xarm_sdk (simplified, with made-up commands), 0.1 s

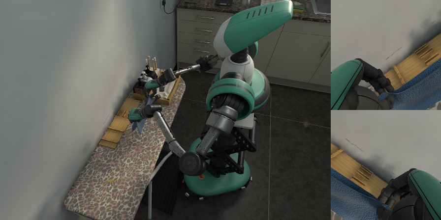R 493 5 939, 14 5 -99, 99 3 15, 4, tips 18 41 123, 24 60 126, 6 58 125, -10 43 56, -22 42 51. L 499 206 939, 15 -5 -99, -99 7 -15, 2, tips 17 -42 122, 23 -60 126, 6 -58 125, -10 -43 56, -22 -42 51. Base. Camera 77 854 1903, 23 -61 -76, -95 -30 -5
right.set_servo_cartesian([492.8, 4.9, 939.1, 171.5, -2.7, 92.4])
right.set_gripper_position(32)
right.move_thumb(17.6, 40.7, 122.6)
right.move_index(23.6, 60.3, 125.8)
right.move_middle(5.8, 58.4, 125.2)
right.move_ring(-10.1, 43.4, 55.7)
right.move_little(-21.9, 41.7, 51.0)
left.set_servo_cartesian([498.8, 206.4, 939.1, -171.4, -2.2, -94.6])
left.set_gripper_position(17)
left.move_thumb(16.6, -42.0, 122.1)
left.move_index(23.1, -59.9, 125.6)
left.move_middle(6.0, -57.9, 124.6)
left.move_ring(-10.5, -43.3, 55.7)
left.move_little(-22.0, -41.8, 51.0)
base.move(0.0, 0.0, 0.0)

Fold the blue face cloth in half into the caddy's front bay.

right.set_servo_cartesian([492.7, 5.8, 939.1, 171.5, -2.6, 92.4])
right.set_gripper_position(0)
right.move_thumb(17.7, 57.0, 115.8)
right.move_index(21.6, 48.2, 121.5)
right.move_middle(5.4, 48.7, 120.5)
right.move_ring(-10.2, 43.7, 55.4)
right.move_little(-21.4, 41.5, 51.3)
left.set_servo_cartesian([498.7, 207.7, 939.0, -171.4, -2.3, -94.6])
left.set_gripper_position(0)
left.move_thumb(17.1, -57.8, 115.2)
left.move_index(21.3, -48.2, 121.4)
left.move_middle(5.8, -49.1, 120.2)
left.move_ring(-10.7, -43.7, 55.4)
left.move_little(-21.3, -40.9, 51.7)
base.move(0.0, -36.3, 0.0)
